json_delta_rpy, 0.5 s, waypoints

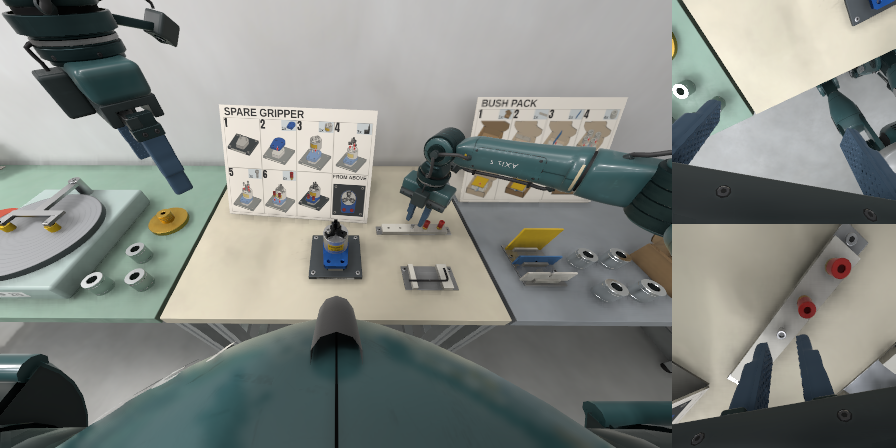R 522 -214 908, 0 1 -100, -65 -76 -1, 24. L 370 239 1174, 0 2 -100, -65 -76 -1, 110. Base. Head 0 48. Camera 108 0 1345, 67 0 -74, 0 -100 0

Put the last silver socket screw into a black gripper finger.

{"right": {"position": {"x": 1.1, "y": 1.6, "z": -28.2}, "rotation": {"roll": 0.1, "pitch": 0.0, "yaw": 0.4}}, "left": {"position": {"x": 0.0, "y": 0.3, "z": -0.1}}, "head": {"pan": 0.1, "tilt": 0.0}}
